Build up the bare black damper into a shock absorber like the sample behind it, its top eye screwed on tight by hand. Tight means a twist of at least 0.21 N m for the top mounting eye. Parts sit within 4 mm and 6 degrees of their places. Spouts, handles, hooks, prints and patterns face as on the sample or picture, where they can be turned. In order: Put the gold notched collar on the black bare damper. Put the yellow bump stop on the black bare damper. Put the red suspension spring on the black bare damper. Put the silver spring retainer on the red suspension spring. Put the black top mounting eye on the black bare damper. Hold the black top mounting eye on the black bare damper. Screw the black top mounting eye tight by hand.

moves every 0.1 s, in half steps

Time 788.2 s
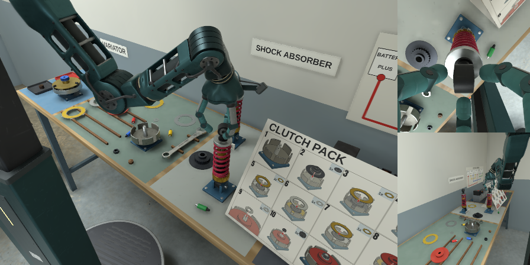C537 R517603389500600500442500418043t500470652i525515652m475515652e452578393

hold
Rt500504500i497498500m504498500
Rt500509500i492495500m508495500
Rt500512500i490494500m511494500
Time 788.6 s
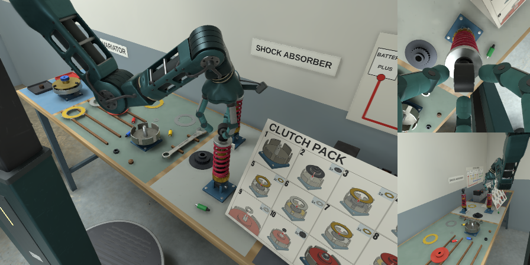C537 R517602389500600500443500418035t500474652i523513652m478513653e453578393

Rt500511500i490494500m509495500
Rt500506497i492495496m508495496
Rt500514492i481489488m518490488
R500500500500504500500t500521487i473484480m525486481
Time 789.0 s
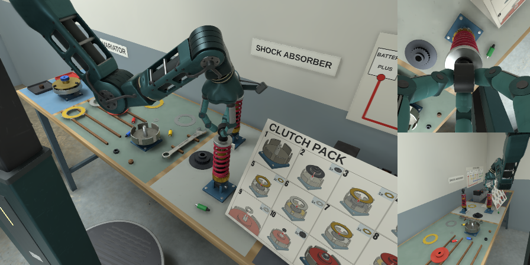C537 R517603389500600500443500418016t500483651i515509652m488507650e452578393

R502500501500518500500t500518490i477487485m519489487
R500500503500532500500t500519489i476486483m519489487
R502500504500540500500t500521488i473484480m522487484
R502500504501540498500t500524485i470482476m525485480
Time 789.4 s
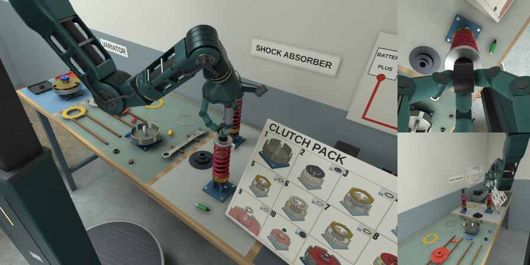C537 R517603389500600499428499430014t500484651i515509651m490506649e451579395

R502500504501540498500t500527483i466480472m528484477
R503500503501540498500i466480471m528484476
R503498503502540501500i466480471
R503498503503538500500i466480471
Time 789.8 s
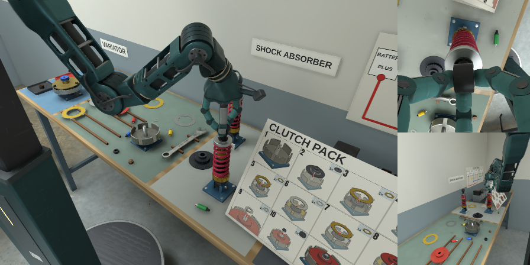C537 R517603390500600499412499453014t500484651i515509651m490506649e448581397

R503498503501540498500i466480471m528484477
R503498503501536498500
R502498501501522498500
hold
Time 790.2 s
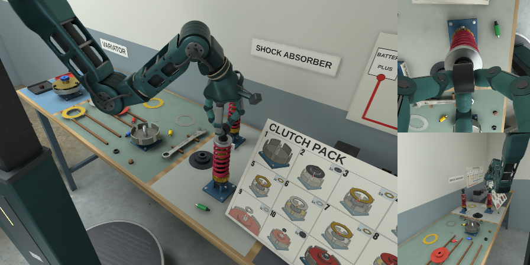C537 R517603390500600499404499474013t500484651i515509651m490506649e447582399

hold
Rt500518490i476485483m519489487
Rt500504498i494496497m505497498
Rt500499500i501500500m499500500
Rt500499500i501501500
Rt500498500i501501500m499501500
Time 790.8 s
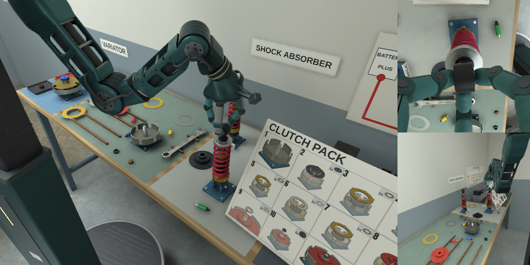C537 R517603390500600500403500474018t500482651i518510652m488507650e447582399

Rt500498500i501501500m499501500
Rt500494500i504502500m493504501
Rt500492501i505503500m490506502
Rt500492501i504502500
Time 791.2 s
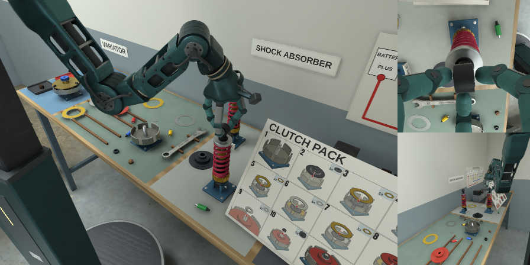C537 R517603390500600500403500475031t500475652i521512652m481511651e447582399

Rt500497501
R500498500t500498500i502501500m497502501
R500488500
R500474500t500496500i504502500m495503500
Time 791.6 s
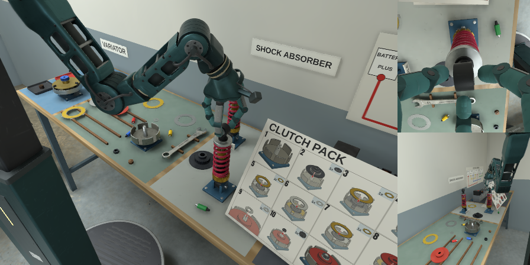C537 R517601390500600500403500475038t500472652i524514652m477513652e448582399

R499458502m496502500
R493444502t500496500i504502500m496502500
R480438504t500497500i503502500m497502500
R465442507
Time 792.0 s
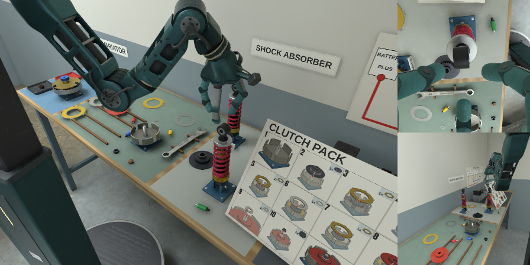C537 R515590391501600500403501475048t500467652i528516652m472516652e452579398

R454456508
R451468508
R459480507
R475488505
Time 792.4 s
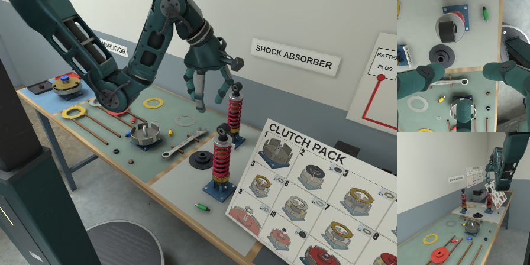C537 R506584392501600500403501475050t500467652i528516652m471517652e451580398

R489496501
R497498500
hold
hold
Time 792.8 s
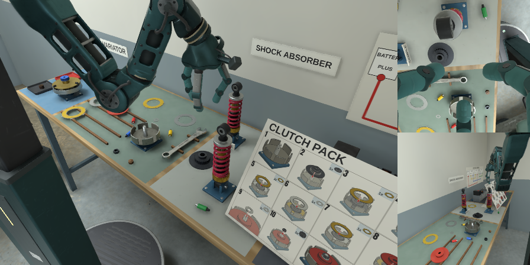C537 R505583392500600500403500475050t500467652i528516652m471517652e451580398

hold
hold
hold
hold
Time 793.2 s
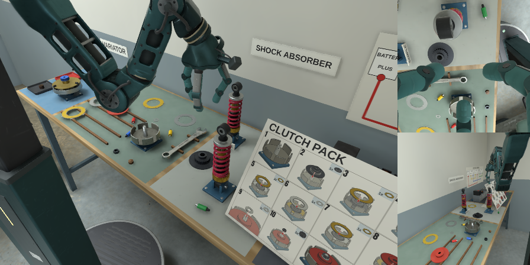C537 R505583392500600500403500475050t500467652i528516652m471517652e451580398

hold
hold
hold
hold
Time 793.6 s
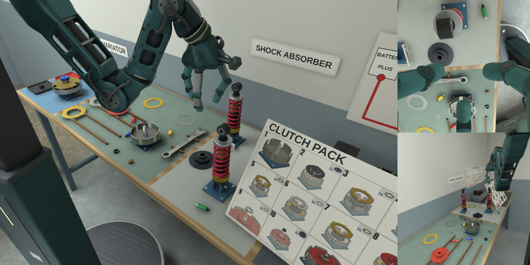C537 R505583392500600500403500475050t500467652i528516652m471517652e451580398

done
